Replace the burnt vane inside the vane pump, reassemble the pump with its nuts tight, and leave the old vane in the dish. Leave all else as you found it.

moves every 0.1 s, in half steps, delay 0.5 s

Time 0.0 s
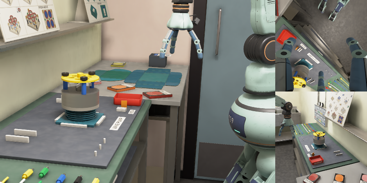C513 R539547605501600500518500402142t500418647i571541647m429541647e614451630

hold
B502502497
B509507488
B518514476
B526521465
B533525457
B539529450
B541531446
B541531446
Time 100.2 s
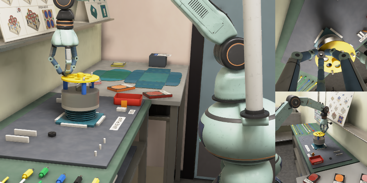C513 R437563591500600500599500489020t500482646i515510646m484509646e520477597

R500500500500508500500t500497500i502502500m497501500
R500500500500522500500t500495500i504502500m496502500
R500500500500560500500t500494500i505502500m495503500
R500500500500598500500t500496500m497502500
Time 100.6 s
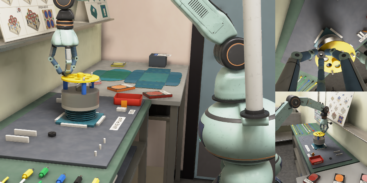C513 R437563591500600500599500490021t500482646i515510646m484509646e520477597

R500500500500616500500
R500500500500620500500i501500500
R500500500498620501500
R500500500498620501500
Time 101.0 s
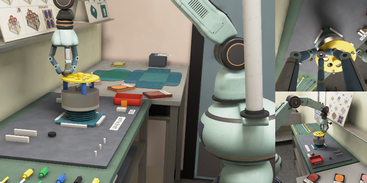C513 R437563591500600500597500476028t500478646i518512647m481511646e520477596

R500500500500618500500
R499500498500620500500
R499500498498620501500
R500500500498620501500
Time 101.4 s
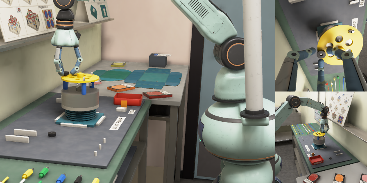C513 R437563591500600500555500416034t500475646i521513647m479512646e520477596

R501500502498620501500
R500500500500618500500
R500500500499618498500
R500500500498620501500
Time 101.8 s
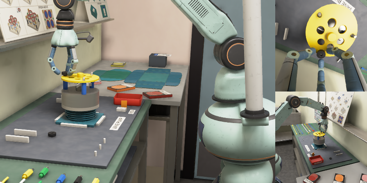C513 R437563591500600500458500409034t500475646i521513647m479512646e521477596

R500500500498620501500
R500498500498618501500
R500500500500618500500
R500500500500618500500
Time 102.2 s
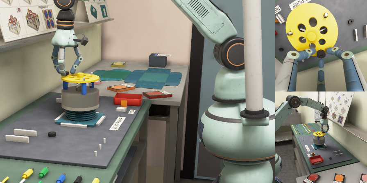C513 R437563591500600501403500477034t500475646i522513647m479512646e520478596

R500500500498618501500
R500500500498612501500
R500500500500570500500
hold
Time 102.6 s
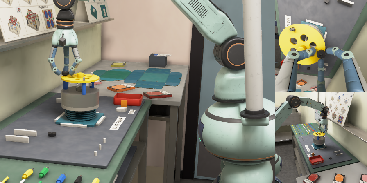C513 R437563591500600500415500553034t500475646i522513647m479512646e521477596

hold
R500500500500500500500
hold
Rt500504500i496497500m503498501
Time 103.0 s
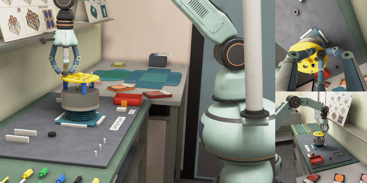C513 R437563591500600500492500600034t500475646i522513647m479512646e521477596

hold
R503500501t500504500i496497500m504498500
Rt500504500i495497500m505497500
R500500500500498500500t500504500i495497500m505497500
R499500498500492500500t500504500i499500500m505497500
R500500500500480500500t500502499i496498498m504498498
